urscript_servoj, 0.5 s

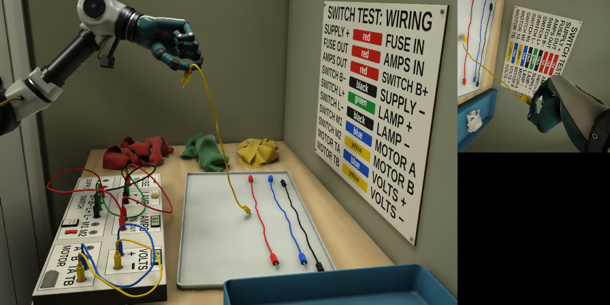R joints 51 14 82 -16 -68 -51, 661 -458 369, 30 -84 -45, 94 33 0, 0, tips 17 38 107, 19 52 108, 6 45 62, -10 43 56, -22 42 51. Torso joints 348. Base. Camera 404 -1344 503, 33 89 -31, 94 -35 0
servoj([0.8970, 0.2466, 1.4396, -0.2742, -1.1911, -0.8908])
rq_move(255)
set_thumb([0.017, 0.038, 0.107])
set_index([0.019, 0.052, 0.108])
set_middle([0.006, 0.045, 0.062])
set_ring([-0.010, 0.043, 0.056])
set_little([-0.022, 0.042, 0.051])
set_torso([0.348])
set_base([0.000, 0.000, 0.0000])

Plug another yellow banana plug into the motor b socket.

servoj([0.5936, 0.5199, 1.6874, -0.0510, -1.1780, -0.7644])
rq_move(254)
set_thumb([0.019, 0.049, 0.100])
set_index([0.022, 0.041, 0.101])
set_middle([0.006, 0.045, 0.063])
set_little([-0.021, 0.042, 0.051])
set_base([0.000, 0.000, -0.0006])
